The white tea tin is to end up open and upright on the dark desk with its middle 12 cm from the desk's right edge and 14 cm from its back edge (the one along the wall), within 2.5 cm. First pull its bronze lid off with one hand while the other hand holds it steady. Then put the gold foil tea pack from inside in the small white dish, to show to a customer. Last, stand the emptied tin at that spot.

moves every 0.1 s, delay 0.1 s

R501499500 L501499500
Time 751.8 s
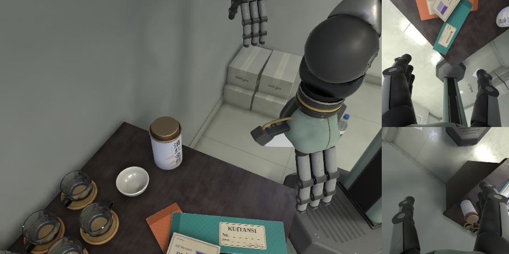C548 R539603435501600500531500405126t500425645i523574647m500574647r477574647e590519489 L547607322501600501469500595126t500576645i523426647m500426647r477426647e620523301

hold
R501498501
R500497504499501501500 L502500499
R499496507498503501500
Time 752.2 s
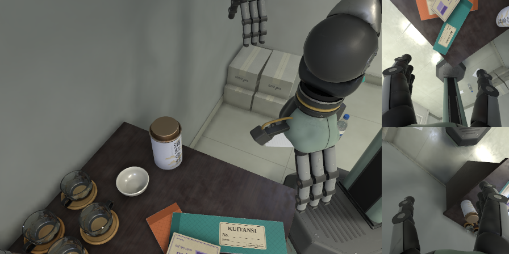C548 R539603435501600500531499405126t500425645i523574647m500574647r477574647e590519489 L547607322501600500469500595126t500576645i523426647m500426647r477426647e620523302

R498495511498504501500
R497494514497504501500e507501509
R497494516496505501500e509502512
R497493518495506501500e510504515
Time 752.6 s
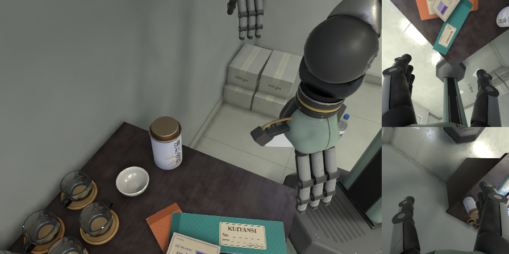C548 R538601440499600495525496403126t500425645i523574647m500574647r477574647e593520494 L547607322501600501469500595126t500576645i523426647m500426647r477426647e620523301

R497493521494507501500e511506517
R497494523494507501500e512508519
R498495525493507501500e513510521
R498496525492508500500e514512522
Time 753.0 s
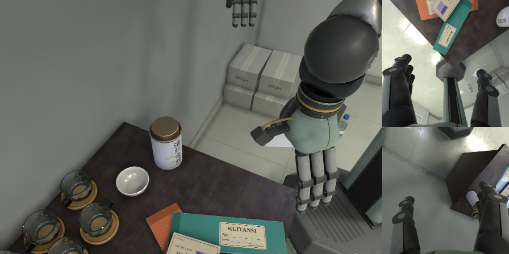C548 R536599449497599486516487402126t500425645i523574647m500574647r477574647e598523502 L547607322501600501469500595126t500576645i523426647m500426647r477426647e620523301

R499497525491508500500e514515523
R499500525490508500500e514519524
R500502524489508500500e514522525
R501505522488507500500e513525524
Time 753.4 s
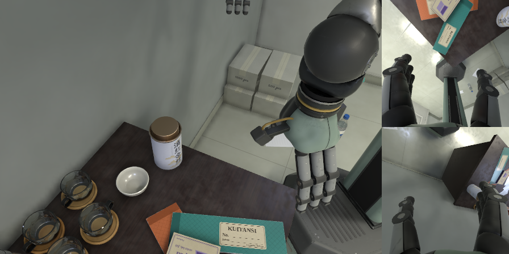C548 R535598460495596472504472404126t500425645i523574647m500574647r477574647e605530513 L547607322501600501469500595126t500576645i523426647m500426647r477426647e620523301

R501508519487506499500e512528523
R501511514486505499500e509532521
R501514509485504498500e507535519
R500516504485503498500e503537516
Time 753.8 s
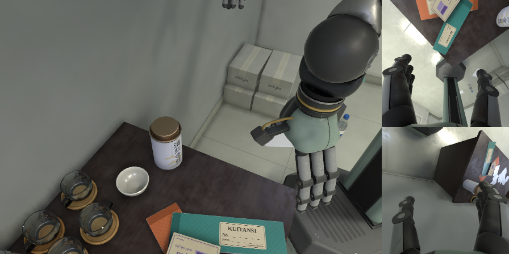C548 R534603467493588453495453412126t500425645i523574647m500574647r477574647e611543524 L547607322501600501469500595126t500576645i523426647m500426647r477426647e620523301

R500517498485502498500e501539514
R500518491484500498500e496541510
R499520484484499497500e491542506
R497520477484497497500e486543503
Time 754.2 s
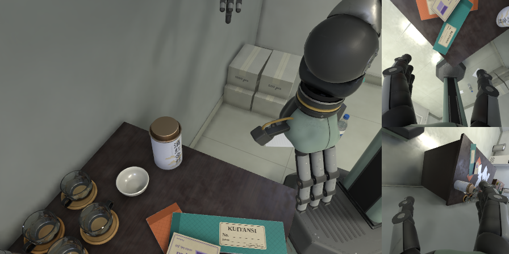C548 R533610465495574433492433426126t500425645i523574647m500574647r477574647e612561531 L547607322501600501469500595126t500576645i523426647m500426647r477426647e620523301

R496519470485496497500e481543498
R496518464486495497500e479542493
R497517460488494497500e475538489
R495513455489493497500e469532484
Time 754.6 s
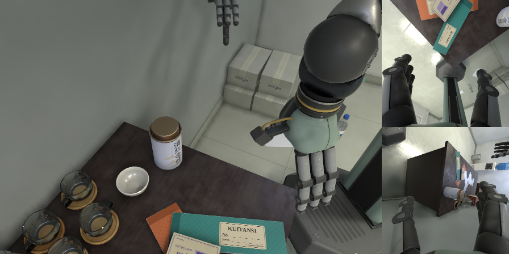C548 R531618453502560420492420440126t500425645i523574647m500574647r477574647e605578530 L547607322501600500469500595126t500576645i523426647m500426647r477426647e620523301

R495513451491493496500e466529479
R496511448493492496500e464524475
R497509447495491497500e464516472
R498507446497491498500e463509470
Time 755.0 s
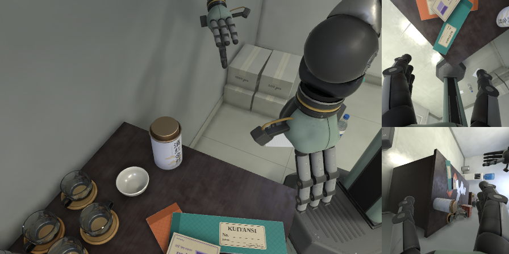C548 R529624429517547413494413451126t500425645i523574647m500574647r477574647e591591521 L547607322501600500469500595126t500576645i523426647m500426647r477426647e620523301

R500505446500490499500e463505465
R502503448502490500500e464498464
R503501449504490501500e465492462
R504500451506490502500e469484461
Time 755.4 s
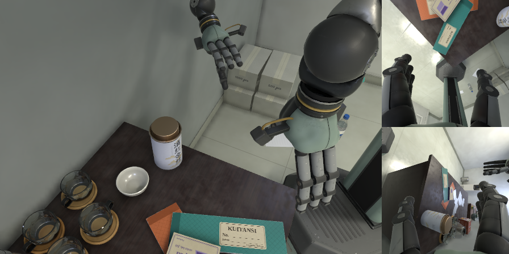C548 R529626407531547417500413451126t500425645i523574647m500574647r477574647e575592507 L547607322501600500469500595126t500576645i523426647m500426647r477426647e620523301

R505500455507491503500e470481462
R504499461509491504500e474475460
R503499465510492505500e477473460
R501498470511493506500e481469461
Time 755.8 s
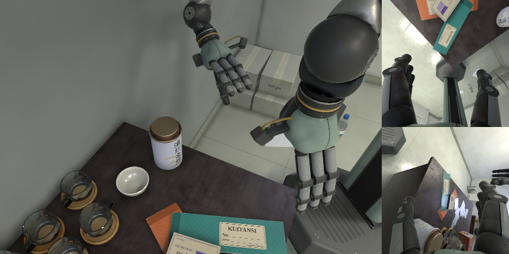C548 R530627388540558429511420441126t500425645i523574647m500574647r477574647e563584491 L547607322501600500469500595126t500576645i523426647m500426647r477426647e620523301

R499498476512494507500e485466463
R496496481513495509500e489465464
R494495486513496510500e494463465
R491494491513497510500e497464466
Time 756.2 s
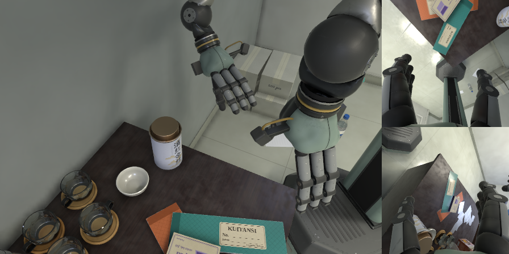C548 R529626379538574444525433430126t500425645i523574647m500574647r477574647e557570476 L547607322501600500469500595126t500576645i523426647m500426647r477426647e620523301

R489492495514499510500e500466468
R488491499514500510500e503466469
R487490502514501510500e505467470
R487490506514502510500e507469472
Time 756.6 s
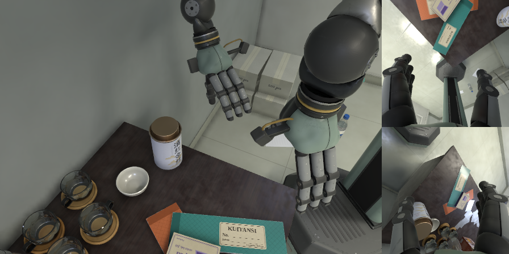C548 R523624378527588461535453419126t500425645i523574647m500574647r477574647e557555463 L547607322501600501469500595126t500576645i523426647m500426647r477426647e620523301

R488490509514503509500e508472472
R488490511514505508500e509477474
R489489512514506507500e509479475
R491490513512506507500e508482478
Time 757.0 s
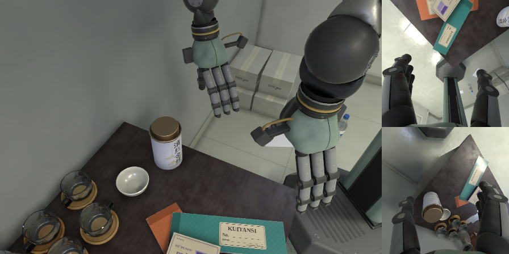C548 R517620382514597479534476409126t500425645i523574647m500574647r477574647e560543453 L547607322501600501469500595126t500576645i523426647m500426647r477426647e620523301

R492490513511506506500e508485481
R494491513510505505500e508488482
R495491511508505505500e507490484
R496493509506504504500e505494487
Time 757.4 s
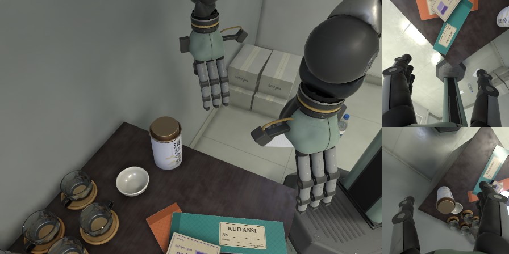C548 R513616388504600494528493404126t500425645i523574647m500574647r477574647e564535446 L547607322501600501469500595126t500576645i523426647m500426647r477426647e620523301

R497494507505503503500e503496489
R499496504503502502500e502497491
R500498502e501499494
Re499502495
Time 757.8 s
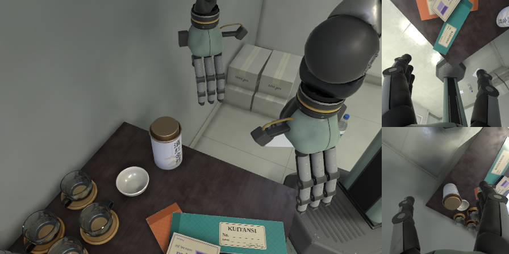C548 R511614391500600500524499403126t500425645i523574647m500574647r477574647e566532443 L547607322501600501469500595126t500576645i523426647m500426647r477426647e620523301

hold
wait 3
R502499501
R503498501
hold
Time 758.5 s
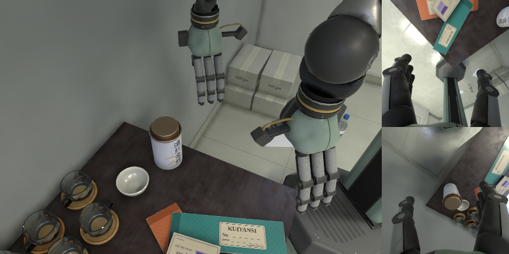C548 R511614391501600500524499403126t500425645i523574647m500574647r477574647e566532443 L547607322501600501469500595126t500576645i523426647m500426647r477426647e620523301

hold
hold
R497503499501501501500t500502500i500497500m500497500r500497500 L498505507499500504500t500497500i500503500m500503500r500503500
R492506496500501502500t500506500i500494500m500494500r500494500 L494511514498501508500t500495500i500505500m500505500r500505500
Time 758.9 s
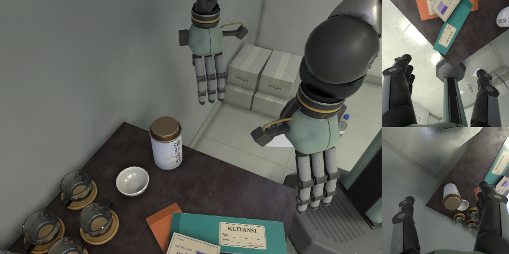C548 R511614391500600500524500403126t500425645i523574647m500574647r477574647e567532443 L547607322500600500469500595126t500576645i523426647m500426647r477426647e620523301

R488509494500501502500t500509500i500491500m500491500r500491500 L490517521497502512500t500495500i500505500m500505500r500505500
R484511493500502502500t500511500i500490500m500490500r500490500 L487521526496502515500t500496500i500504500m500504500r500504500
R481513492500502503500t500510500i500489500m500489500r500489500 L485524529496501517500t500496500i500503500m500503500r500503500
R479515491499502503500t500508500i500489500m500489500r500489500 L485525531497501517500t500493502i500504501m500504501r500504501
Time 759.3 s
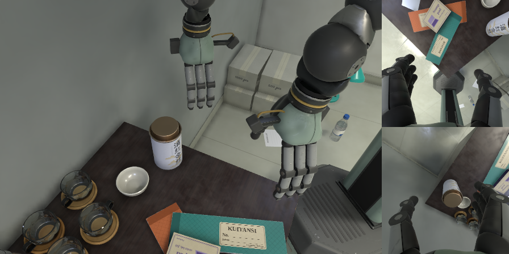C548 R505618388498600500521500402111t500435646i523563647m500563647r477563647e565535438 L541615331481598495472499596120t500570645i523432647m500432647r477432647e620526299

R478516490499502503500t500506499i500489499m500489499r500489499 L485525531496502518500t500501500i500501500m500501500r500501500
R478515490500502504500t500506500i500496500m500496500r500496500 L484525531496502518500t500499500
R479514490500502504500t500506500i500496500m500496500r500496500 L484526531496502519500t500490502i500506501m500506501r500506501
R481512491499502503500t500502500i500499500m500499500r500499500 L484526530496502519500t500501499i500500499m500500499r500500499
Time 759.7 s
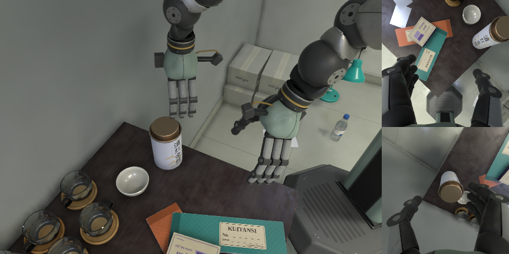C548 R495625383493600500518501402093t500442645i523553647m500553647r477553647e563543429 L533627344457590491474497597116t500568646i523434647m500434647r477434647e614530302

R485510494499502503500t500504501i500494500m500494500r500494500 L485526530495502518500t500496500i500502500m500502500r500502500e476516529
R489508495t500499499i500499500m500499500r500499500 L485526531495502518500t500505498i500497499m500497499r500497499e475518535
R493506497500501502500t500502499 L484526531496502518500t500503499e475523537
R495504497t500504499i500499500m500499500r500499500 L483526530496502518500
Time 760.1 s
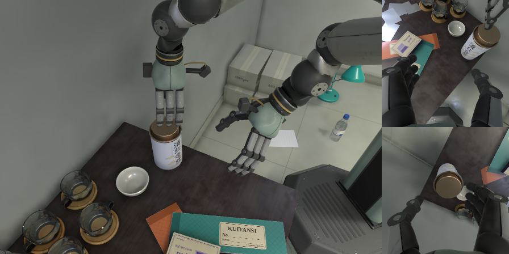C548 R488630380490600499516500401088t500444646i523550647m500550647r477550647e562551421 L525638358434574487478497597112t500565646i523436647m500436647r477436647e604537313

Rt500515500i500493500m500493500r500493500 L483526529495502518500e475540536
Rt500503500i500501500m500501500r500501500 L483527530495502519500e476554527
Ri500502500m500502500r500502500 L484528530495502519500e479566519
L485527529495502518500e486567515
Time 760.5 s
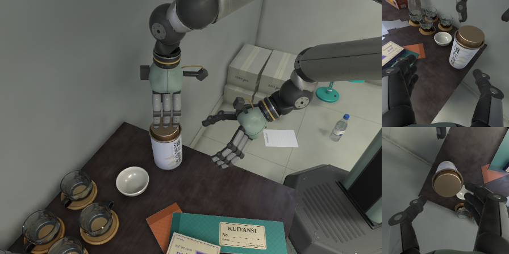C548 R486631380489599499516501401078t500452645i523547647m500547647r477547647e563554418 L517649371417554485481498598115t500567645i523434647m500434647r477434647e594553328

Rt500497500 L486524526495502516500e492559515
L488521522496501514500e495548516
L492515515497501511500e499532513
L495510509498501508500e499518511
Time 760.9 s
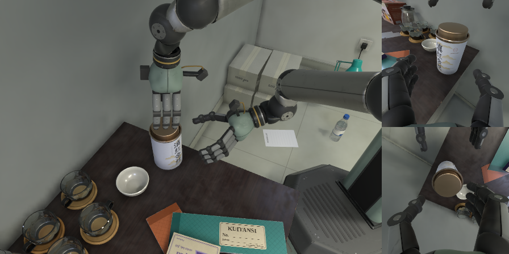C548 R486631380489599499516501401084t500449645i523550647m500550647r477550647e562554418 L511658381408536484483499599115t500567645i523434647m500434647r477434647e589578335

L497505504
hold
hold
hold
hold
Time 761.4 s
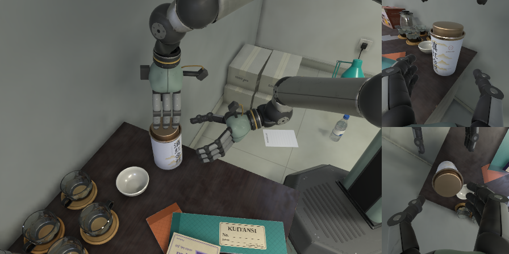C548 R486631380489599499516501401084t500448645i523550647m500550647r477550647e563554418 L509661383406529484484500599115t500567645i523434647m500434647r477434647e589583338

L502499500
R503500501 L503498499
hold
hold
hold
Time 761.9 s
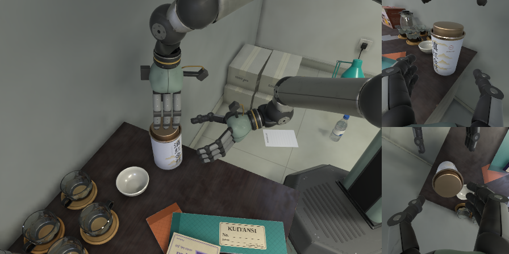C548 R486631380490599499516501401084t500448645i523550647m500550647r477550647e562554418 L510660383406529485484500599115t500567645i523434647m500434647r477434647e589583337

R502509499t500501500 L491500497e501499501
R503519498t500507500i500497500m500497500r500497500 L480502495e500500501
R503525498t500502500i500499500m500499500r500499500 L472503493e501503500
R502524498t500504500i500498500m500498500r500498500 L468503493e500506500
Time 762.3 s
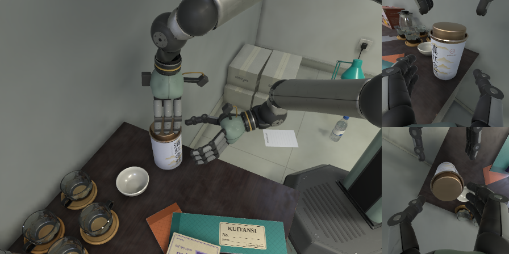C548 R487636379489599499516501401081t500451645i523549647m500549647r477549647e562556418 L504661382406529484484500599115t500567645i523434647m500434647r477434647e589583337

R503521497t500512499i500494500m500494500r500494500e497519495 L468502493e501510500
R503517498t500520498i500489500m500489500r500489500 L470502493e501514498
R503509499t500497500i500499500m500499500r500499500 L477502494e501513499
R503504500i500502500m500502500r500503500 L484501495e501511498
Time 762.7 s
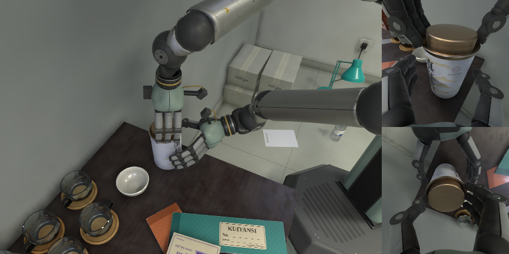C548 R486644378489599499515500401070t500458645i523545647m500546646r477542647e560562418 L490663379406529484483500599115t500567645i523434647m500434647r477434647e589587337

Rt500491500i500503500 L492500498
Rt500493500
Rt500495500m500503501 L500499500
Rt500498500m500503501
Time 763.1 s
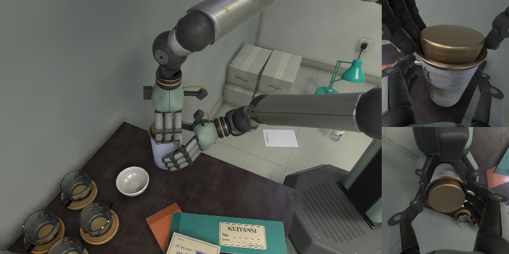C548 R487644378489599498516500401078t500451645i523548647m500546646r477547647e560562418 L487663378406529485484500599115t500567645i523434647m500434647r477434647e590590337

Rt500503500m500500501r500498500 Lt500498500i500502500m500502500r500502500
R503500501t500507500r500495500 L500499501t500494500i500505500m500505500r500505500
R503497501 L499499501t500491500i500509500m500509500r500509500e501506500
R503497501r500495500 Lt500489500i500510500m500510500r500510500
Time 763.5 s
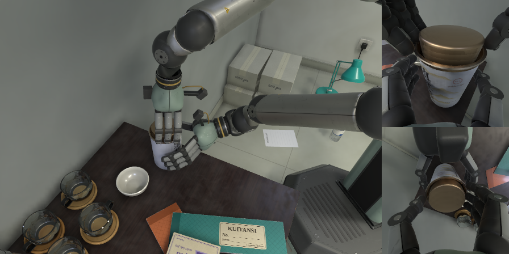C548 R487644378489599498516500401077t500452645i523549647m500547646r477544647e560562418 L486663379406529485484500599109t500564645i523438647m500438647r477438647e590590337

Rr500495500 L501499499i500511500m500511500r500511500
Rr500495500 Lt500494500i500511500m500511500r500511500
Rt500502500r500495500 Lt500495500i500512500m500512500r500512500
Rt500504500r500495500 Lt500494499i500512500m500512500r500512500
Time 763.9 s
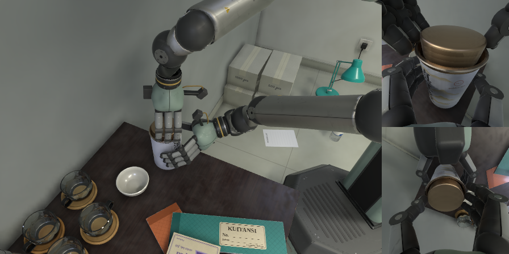C548 R487644378489599499516500401075t500455645i523549647m500547647r477539647e560561418 L486663379406529485484500599087t500555645i523450647m500450647r477450647e590591336

Rr500499500 Lt500493499i500512500m500512500r500512500
Rt500505500i500497500m500497500r500497500 Lt500499500i500502500m500502500r500502500
Rt500517498i500490500m500491500r500491499 Lt500486501i500505500m500506500r500507500
Rt500528494i500484499m500485499r500485497 Lt500472499i500510499m500511499r500512499
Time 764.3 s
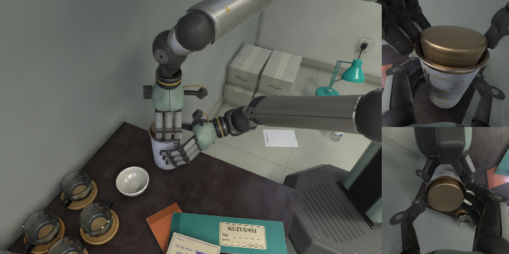C548 R487644378489599499516501401073t500456645i523548647m500547647r477538647e560561418 L486663379406529485484500599079t500555645i523458647m500457647r477457647e590591336

Rt500531493i500485499m500484499r500483497 Lt500468497i500513498m500514498r500515498
Rt500532492i500486499m500480498r500479496 Lt500466495i500519497m500520497r500521497
Rr500478496 Lt500466495i500520497
R502498500t500531492m500479497 Lt500467495m500521497r500522497
R502496500r500479496
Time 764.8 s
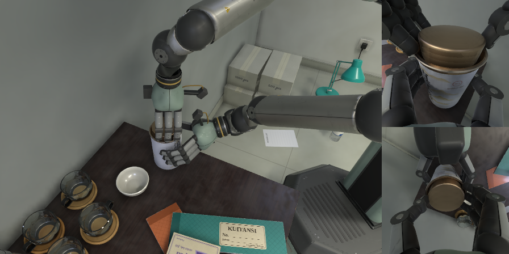C548 R487644378490599499516500401068t500459645i523542646m500545647r477537647e560561418 L486663379406529485484500599076t500551645i523458646m500457647r477456647e590591336

R502494501
R502492501
R503489501
R504491500
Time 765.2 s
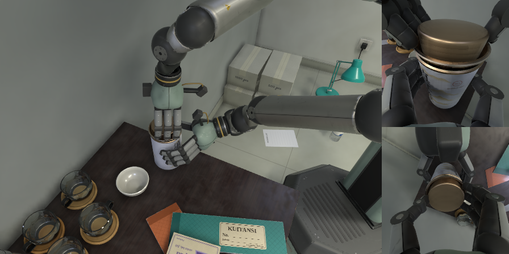C548 R486641378489599499516500401067t500459645i523542647m500544647r477537647e561560418 L486663379406529485484500599076t500551645i523458646m500457647r477456647e590591336

R503490500
R502488500
R502484501
R503482501
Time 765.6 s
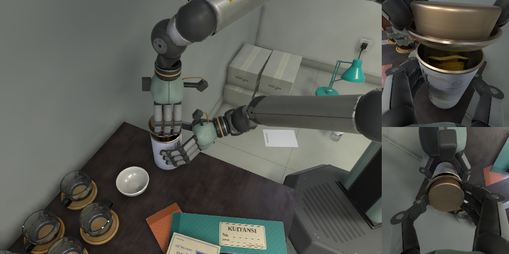C548 R487637378489599499516501401067t500459645i523541647m500544647r477537647e561558417 L486663379406529485484500599076t500551645i523458646m500457647r477456647e590591336

R503482501
R504485500
R503491500
R503496501
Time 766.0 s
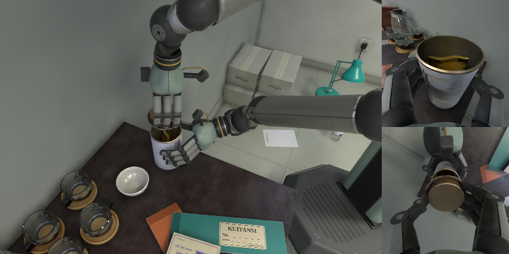C548 R487630378489599499516500401067t500459645i523541647m500544647r477537647e563555416 L486663379406529485484500599076t500551645i523458646m500457647r477456647e590591336

hold
hold
R504499497500498500500 Lt500475498i500515498m500516498r500516498
R506498493500495500500 Lt500491500i500505500m500505500r500506500
